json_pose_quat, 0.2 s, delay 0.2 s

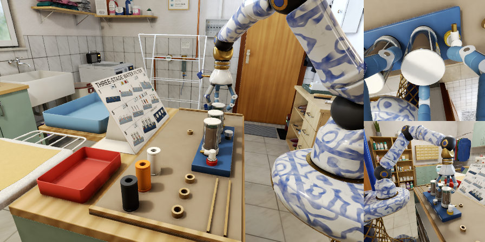R 433 -224 160, -1 0 -100, -68 -74 0, 68, tips 0 -42 146, 36 21 147, -36 21 146. Base. Camera 348 620 422, 25 -89 -37, -96 -28 2
{"arm": {"position": [0.433, -0.224, 0.160], "rotation": [0.001, 0.931, -0.364, -0.004], "gripper": 0.068, "thumb": [0.000, -0.042, 0.146], "index": [0.036, 0.021, 0.147], "middle": [-0.036, 0.021, 0.146]}, "base": [0.000, 0.000, 0.000]}

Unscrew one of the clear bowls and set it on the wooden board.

{"arm": {"rotation": [0.004, 0.692, -0.722, -0.002], "middle": [-0.037, 0.021, 0.146]}}
